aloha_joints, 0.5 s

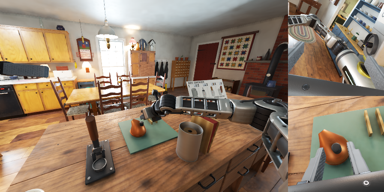R joints 96 65 -96 110 -127 53 55, 574 -286 150, 77 5 -63, 6 -100 0, 40. L joints 72 24 -20 95 -42 86 -10, 336 63 442, -48 -87 -7, -84 44 32, 110. Torso joints 475. Base. Camera 124 -43 442, 84 -43 -32, -46 -89 0
[1.249, 0.412, -0.343, 1.656, -0.725, 1.503, -0.166, 1.00, 1.669, 1.135, -1.678, 1.914, -2.225, 0.921, 0.964, 0.36, 0.475, 0.000, 0.000, 0.000]

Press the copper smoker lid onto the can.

[1.249, 0.412, -0.343, 1.656, -0.725, 1.503, -0.167, 1.00, 1.657, 1.102, -1.674, 1.875, -2.233, 0.911, 0.967, 0.36, 0.475, 0.000, 0.000, 0.000]
